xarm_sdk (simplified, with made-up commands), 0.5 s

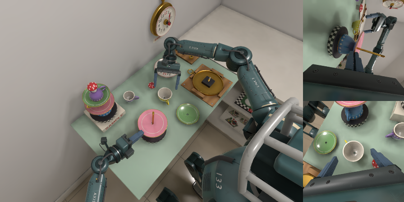R 523 -207 885, -34 49 -80, 82 57 0, 101. L 433 70 891, -4 -97 -25, -1 -25 97, 3. Base. Camera 229 232 1608, 34 -38 -86, -73 -68 1
right.set_servo_cartesian([523.5, -207.4, 884.9, 179.8, -36.5, 124.6])
right.set_gripper_position(779)
left.set_servo_cartesian([433.1, 70.2, 891.4, 104.3, 0.1, -2.3])
left.set_gripper_position(26)
base.move(0.0, 0.0, 0.0)

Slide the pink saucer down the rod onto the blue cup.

right.set_servo_cartesian([523.6, -207.5, 884.7, 179.8, -36.6, 124.6])
left.set_servo_cartesian([433.1, 70.0, 892.0, 105.1, 0.2, -2.3])
left.set_gripper_position(142)
base.move(0.1, -0.2, 0.0)
